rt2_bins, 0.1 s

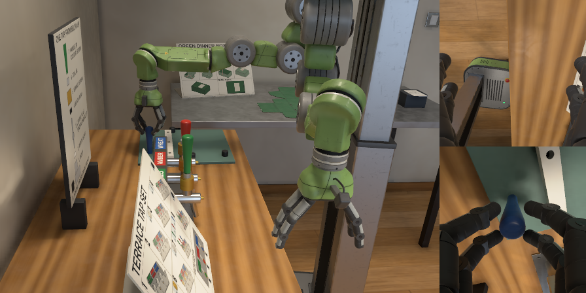R 587 -120 102, -1 0 -100, -100 9 1, 24, tips 18 -20 147, 18 20 147, -18 20 147, -18 -20 147. L 115 596 188, 0 0 -100, 99 13 0, 126, tips 18 74 147, 18 -74 147, -18 -74 147, -18 74 147. Base. Camera 278 1280 648, 4 -92 -39, -100 -6 4

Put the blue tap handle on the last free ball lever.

0 128 128 128 128 128 128 209 128 129 128 128 126 128 128 127 128 128 130 128 128 128 128 128 128 128 0 128 128 128 128 128 128 128 128 128 128 128 128 128 128 128
